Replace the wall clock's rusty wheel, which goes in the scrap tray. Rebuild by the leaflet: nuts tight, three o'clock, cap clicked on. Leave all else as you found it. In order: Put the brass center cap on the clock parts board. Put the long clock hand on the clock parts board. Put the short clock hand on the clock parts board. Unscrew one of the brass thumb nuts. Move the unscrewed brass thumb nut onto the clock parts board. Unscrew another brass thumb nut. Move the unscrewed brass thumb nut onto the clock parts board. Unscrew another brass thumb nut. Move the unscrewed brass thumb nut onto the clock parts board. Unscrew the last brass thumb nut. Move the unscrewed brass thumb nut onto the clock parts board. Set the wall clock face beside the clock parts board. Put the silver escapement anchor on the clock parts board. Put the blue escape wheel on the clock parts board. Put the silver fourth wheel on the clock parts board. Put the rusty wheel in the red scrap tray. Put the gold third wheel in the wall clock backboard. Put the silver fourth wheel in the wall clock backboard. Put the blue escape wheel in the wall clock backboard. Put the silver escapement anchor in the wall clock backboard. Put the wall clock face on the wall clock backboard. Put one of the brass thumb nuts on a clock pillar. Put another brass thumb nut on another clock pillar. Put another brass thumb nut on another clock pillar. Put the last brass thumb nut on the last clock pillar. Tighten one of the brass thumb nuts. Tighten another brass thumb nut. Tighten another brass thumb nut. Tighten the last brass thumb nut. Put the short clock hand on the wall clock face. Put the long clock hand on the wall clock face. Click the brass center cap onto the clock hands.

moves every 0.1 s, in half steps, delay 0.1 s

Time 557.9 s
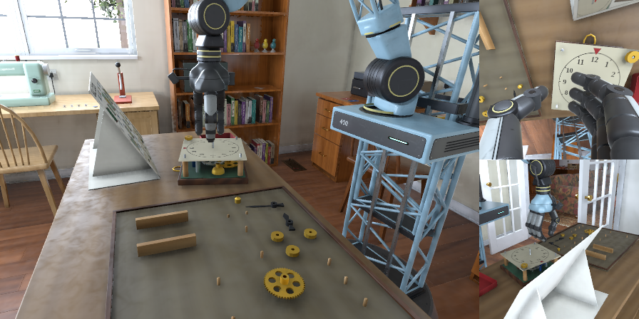C522 R479560450500600498496502600037t500468676i530529678m500529678r470529678e557420487

R440504601502596498500
R438504601502596500500e501500516
R442508597504592500500e497502516
R447518591504586500500
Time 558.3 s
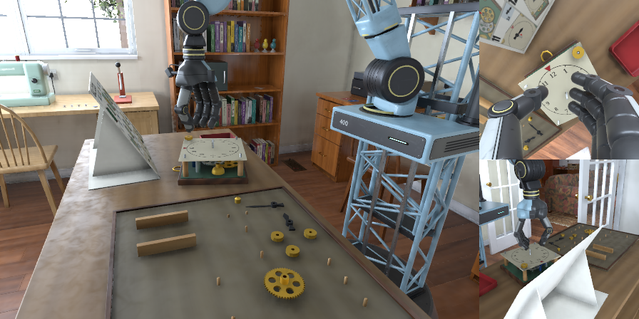C522 R467560471500600499560501580037t500468676i530529678m500529678r470529678e553422488

R458532566502564500500
R476544535502534500500
R491540510
R498522498
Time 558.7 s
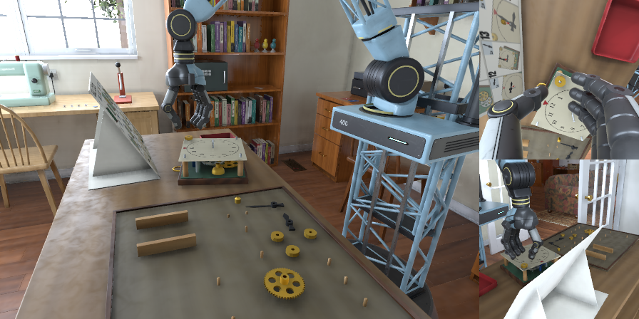C522 R459565485500600499589500545037t500468676i530529678m500529678r470529678e546427489

hold
hold
hold
hold
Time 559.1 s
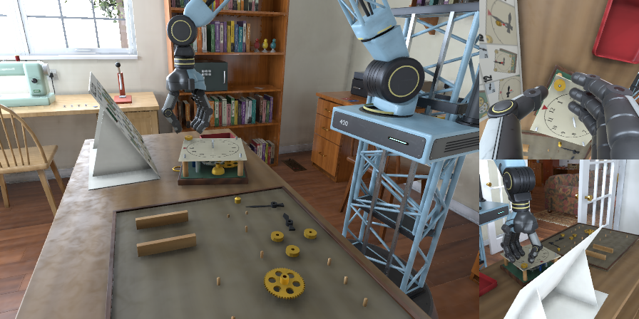C522 R459567485500600500589500545037t500468676i530529678m500529678r470529678e545427489

hold
R498516500
R498530500t500502500i500498500m500499500r500499500
R498538500t500506500i500495500m500495500r500495500
R498532500t500509500i500492500m500492500r500492500
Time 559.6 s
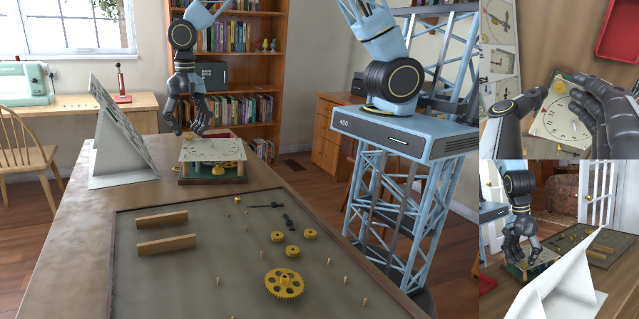C522 R459570485500600500589500545036t500469676i530528678m500528678r470529678e544428488

R500520500500498502500t500511500i500489500m500490500r500489500
R498510500500496502500t500502499i500499500m500499500r500499500
R498504500500494500500t500506498i500498499m500498499r500499499
R498504500500490498500t500510496i500497498m500495498r500498498
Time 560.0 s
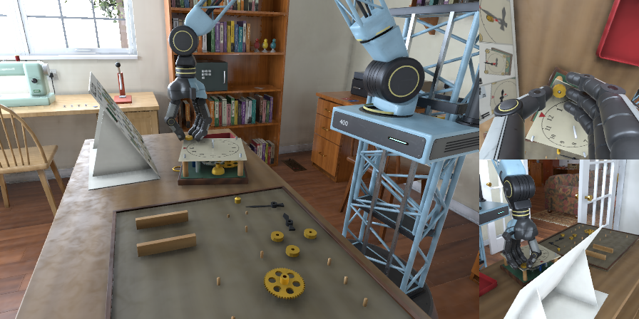C522 R460573485499600500588501547023t500476676i530521678m500523678r470521678e542429488

R498504500500482500500t500514495i500494498m500493498r500494498
R498502500500474500500m500493498
R498502500500460500500t500512495i500495499m500491497r500495499
R498504500500446498500m500490497e522486535
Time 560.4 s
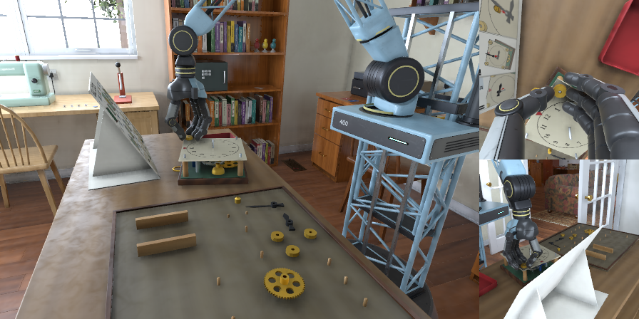C522 R459573485499600500578500562019t500481674i530516676m500523678r470516676e542430490

R500504500500424500500t500511496m500489497
R500504502500408500500r500498500
R500504502500398500500i500499500m500488497
R498504502500396498500e517488551
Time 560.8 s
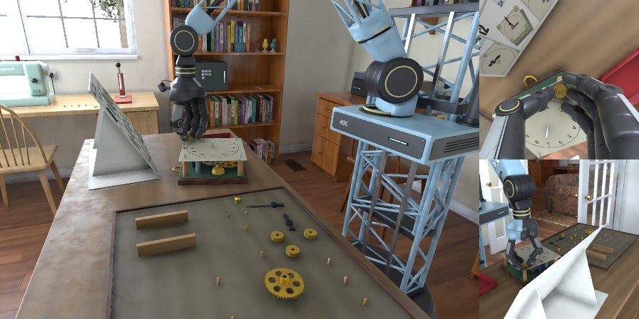C522 R460573485499600500539500592018t500481674i530513676m500523678r470514676e542430495

R498506502500396498500t500509497m500489497
R498506502500398500500
R498506502500398500500t500507498i500501501r500501501
R496506502500398500500m500490497e519496555
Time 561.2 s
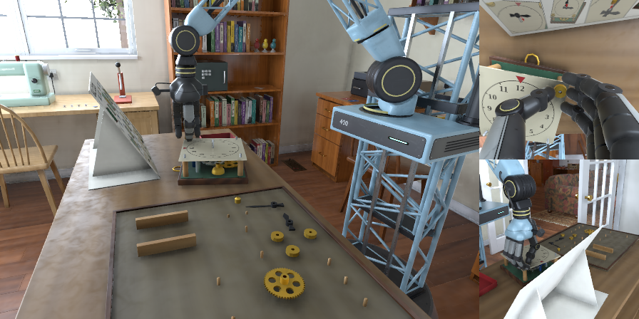C522 R460573485499600500460499592018t500481674i530513676m500523678r470514676e541431505

R496506502500396498500t500504499i500502501m500491498r500503501
R496506502498396500500t500503500i500503501m500492498
R494506502498398500500t500501500i500503501m500494498r500504501
R496506502500398500500
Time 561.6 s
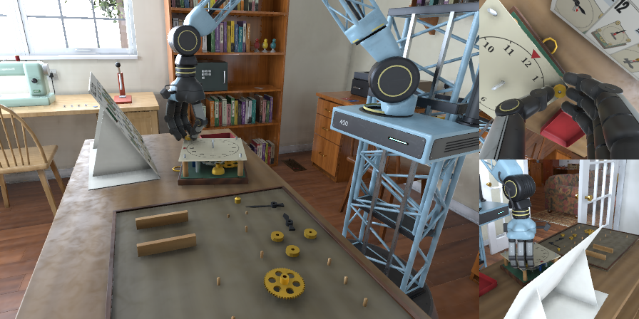C522 R460573485500600500414500551019t500480675i530515677m500522678r470516677e541433513

R496508500500396500500t500503499e517502553
R496508498500396500500e517504557
R496508500500398500500m500495499e517506557
R496508498500398500500e517506555
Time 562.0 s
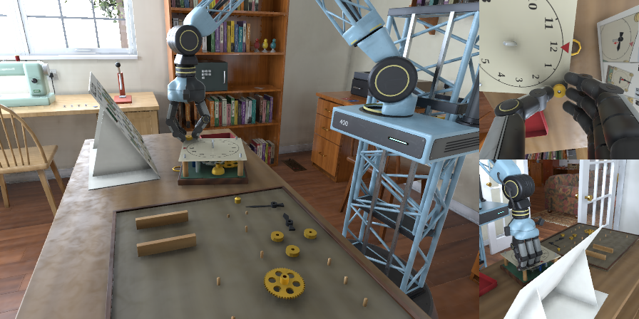C522 R460573485500600500402500482019t500479675i530517677m500521678r470518677e540436522

R496508498500396500500e517508555
R496508500500396500500e517510557
R496508500500396500500e517512557
R496508498500398500500e517514557
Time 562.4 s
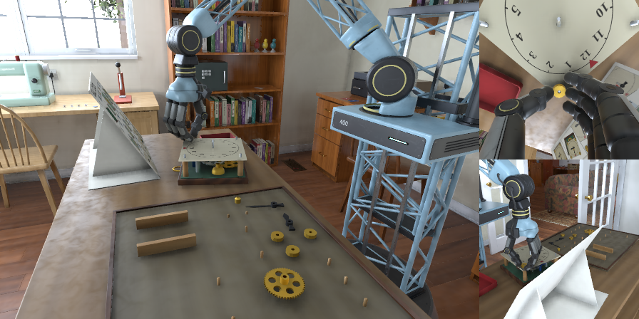C522 R460573485500600501438500422019t500479675i530517677m500521678r470518677e538441532

R496508498500398500500e515518557
R496508498500398500500
R496508498498396498500
R496508498500398498500
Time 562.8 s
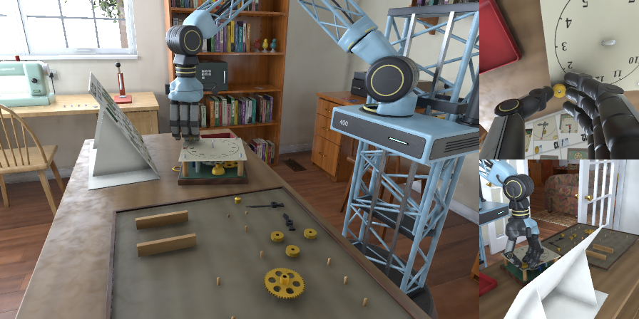C522 R460573485499600501504501400019t500479675i530517677m500521678r470518677e537447542

R496508498500400500500e515526557
R498508498500400500500e515528557
R498508498498400500500e515530557
R496508498500406500500t500502500m500497499e513526549
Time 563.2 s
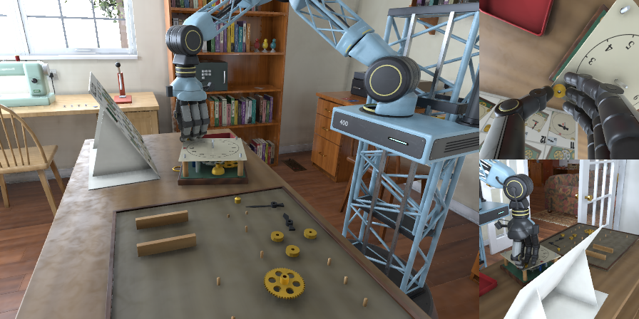C522 R460573485499600500568501426019t500479675i530517677m500522678r470518677e536455551

R496508498500420500500t500501500m500499500
R498508498500440498500t500499500m500501500
R498506498500466498500i500501500r500501500
Rt500498500i500502500m500501500r500502500
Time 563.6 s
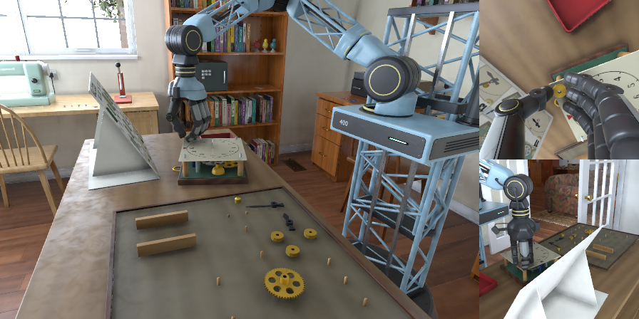C522 R460573485500600500595500468021t500478675i530517677m500523679r470518677e534462557

Rm500501500
Rt500496500i500505500m500504500r500505500
Rt500491500i500510500m500507499r500508500
Rt500490500m500505500
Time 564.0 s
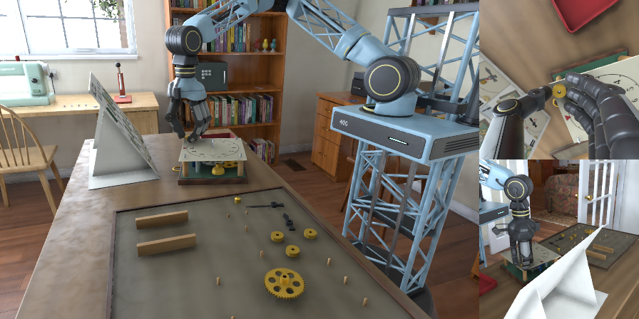C522 R460573485500600500596500470026t500475676i530520677m500525679r470522677e534463558

Rt500494500i500507501m500503500r500506501
Rt500498500
R496502500500506500500
R498500500500522500500t500501500i500501500
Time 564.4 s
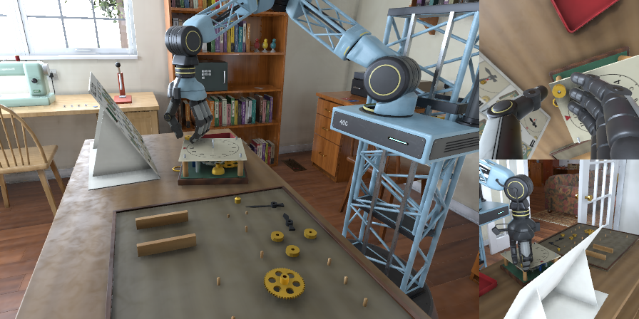C522 R460573485500600500595500470038t500468676i530528678m500529678r470529678e534463558

R498498498500544500500e530464498
R498498498500570500500
R498498498500588500500
R496500500500596500500e534440472
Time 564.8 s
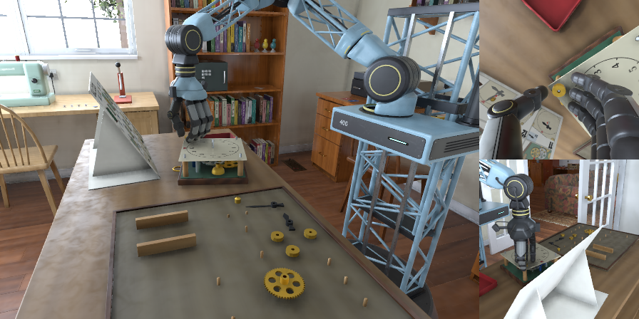C522 R460573485500600500579500438037t500469676i530529678m500529678r470529678e535459555

R498500500500598500500
R496504502500600500500e532446470
R498502498500600500500
R498502498500598500500
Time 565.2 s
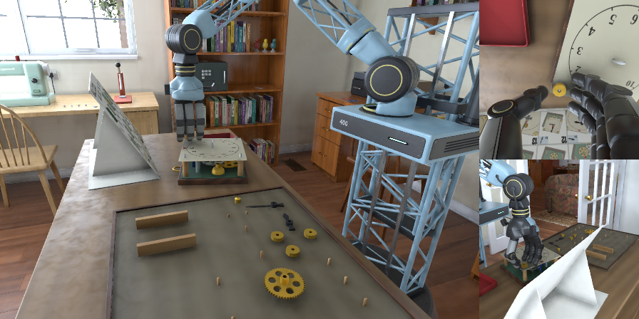C522 R460572485500600500521500402037t500469676i530529678m500529678r470529678e537451546

R498502500500600500500e532446460
R498502500500602500500
R498504498500604500500
R496502498500604500500e532454458
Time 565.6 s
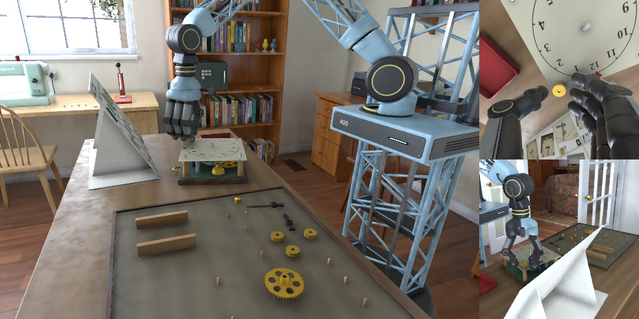C522 R460572485500600501444500417037t500469676i530529678m500529678r470529678e538442534

R498502498500604500500
R498502502500604500500
R498502498500602500500
R496502498500602500500e530462460
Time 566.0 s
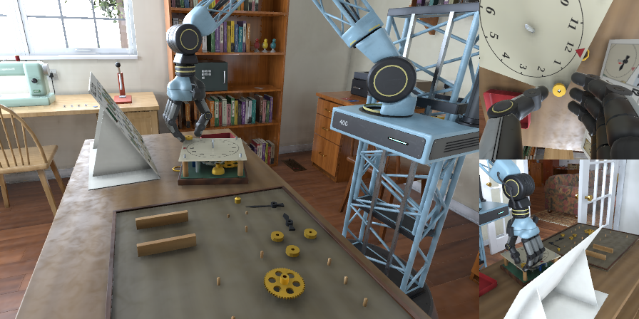C522 R460572485500600500406500467037t500469676i530529678m500529678r470529678e540438527

R496504500500604500500
R498504500500604500500
R498502498500604500500e530466460
R498502498500602502500
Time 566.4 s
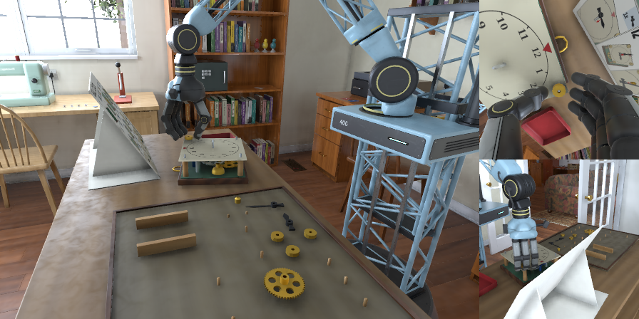C522 R460572485500600500411500546037t500469676i530529678m500529678r470529678e541433515

R498504500500602500500
R498502498500604500500e528472462
R496502498500604500500
R498504502500604500500
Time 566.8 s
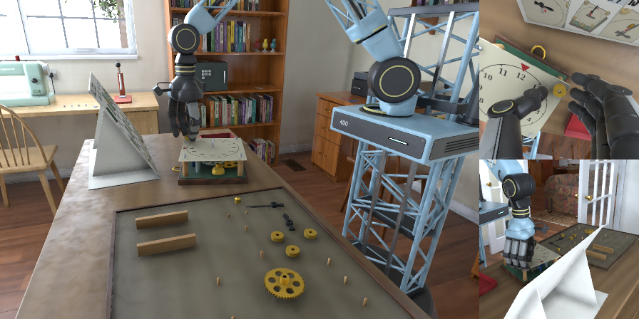C522 R460572485500600500456500590037t500469676i530529678m500529678r470529678e541431508

R498504500500602500500
R498502498502602500500e526478465
R496502498502604500500
R496506500500604500500
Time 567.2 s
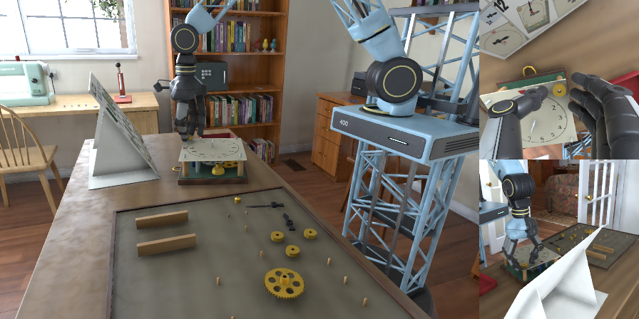C522 R460572485500600500527500596037t500469676i530529678m500529678r470529678e542430500

R496506500500600500500t500502500i500497500m500497500r500497500
R498508500500592500500t500505500i500494500m500493500r500493500
R498508498500578498500t500509500i500491500m500490500r500494500e521484477
R498508498500556498500t500510500i500495500m500494500r500494500e521486489
